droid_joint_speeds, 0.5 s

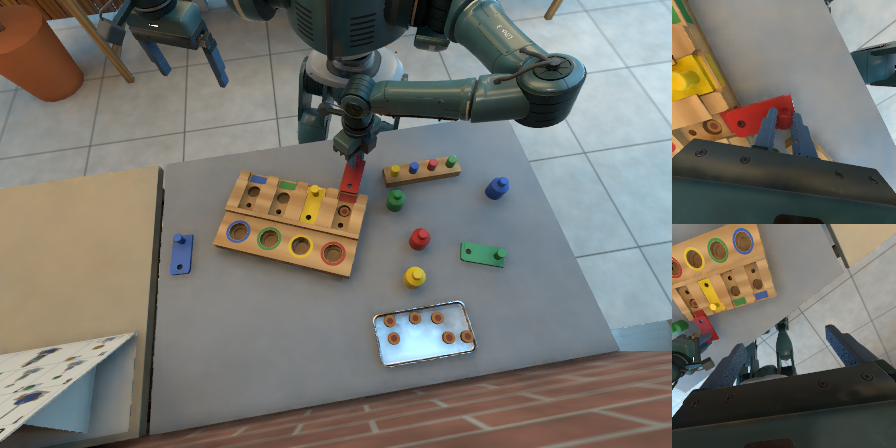R joints 137 49 -106 111 -55 98 -120, 363 -203 315, 0 0 -100, 0 -100 0, 110. L joints 102 35 -110 131 -90 74 -23, 305 103 71, -1 0 -100, -89 46 1, 21. Torso joints 389. Base. Camera 750 197 728, -37 -13 -92, -28 96 -3

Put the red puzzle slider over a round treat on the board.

[0.00, 0.00, 0.00, 0.00, 0.00, 0.00, 0.00, 0.00, -0.05, -0.01, -0.02, -0.14, -0.02, -0.02, -0.12, 0.89, 0.000, 0.000, 0.000, 0.000]
